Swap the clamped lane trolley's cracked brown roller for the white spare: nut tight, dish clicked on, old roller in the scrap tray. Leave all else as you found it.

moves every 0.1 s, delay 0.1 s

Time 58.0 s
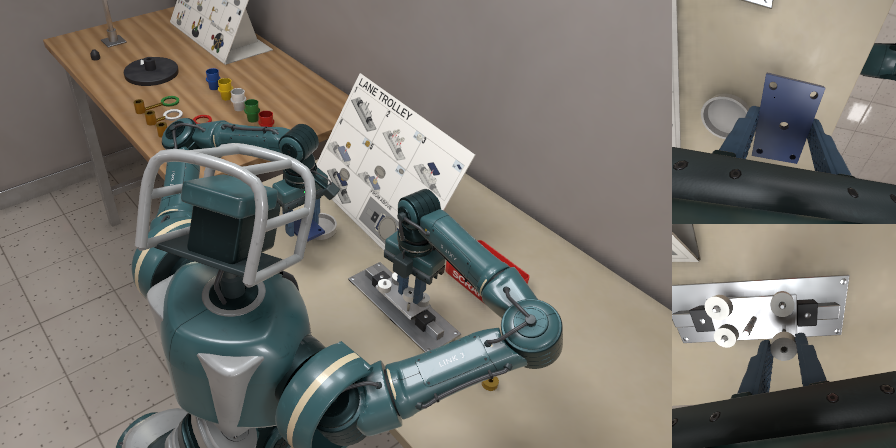C540 R539741477500600500571500430027e575692412 L484735523500600500420500441054e420701556

R500512500
R500516500
R500520500
R501515500
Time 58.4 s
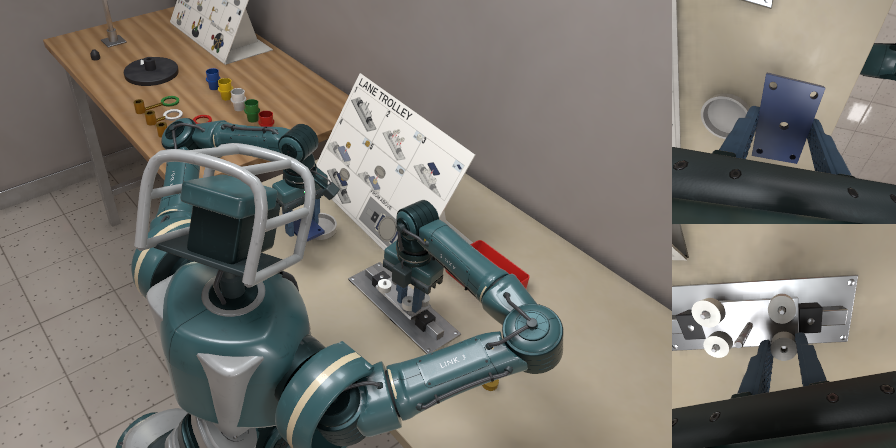C540 R539747477500600500571500430027e576695412 L483735523500600500420500441054e420701556

hold
hold
hold
R500502500499500500513
hold
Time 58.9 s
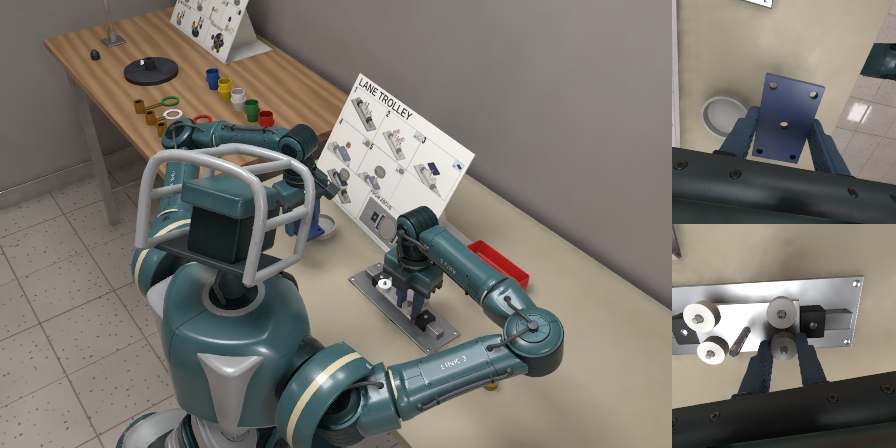C540 R539749477500600501571500430027e576697412 L483735523500600500420500441054e420701556

hold
hold
R500491500 L508500494
R500476500 L523500485
